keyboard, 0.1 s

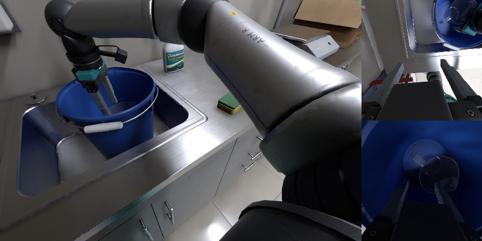R -216 290 371, 3 100 8, -4 -8 100, 57. L -313 52 197, 0 100 0, 81 0 58, 80. Camera 1246, 0 68 73, 100 0 0

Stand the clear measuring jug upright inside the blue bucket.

R> d1 r22 z23
